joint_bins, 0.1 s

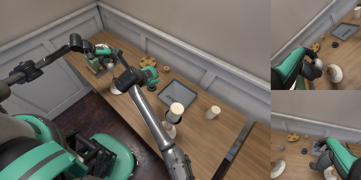R joints 82 72 -70 131 -123 77 -82, 471 -198 343, 20 36 -91, 87 -49 -1, 54, tips 15 12 124, 24 81 126, 6 81 125, -10 41 66, -22 39 59. L joints 57 34 -50 106 48 -80 30, 523 58 265, -1 -5 -100, -91 42 -1, 41, tips 16 -17 124, 24 -73 125, 6 -73 125, -10 -43 56, -22 -42 51. Torso joints 329. Base. Camera 174 -375 794, 42 33 -84, 51 -86 -8

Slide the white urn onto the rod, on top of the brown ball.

128 128 128 128 128 128 128 143 128 128 128 128 128 128 128 128 128 128 128 128 128 128 128 123 129 126 127 124 134 128 71 128 128 128 128 128 128 128 128 128 128 128 128 128 128 128 128 128 128 128
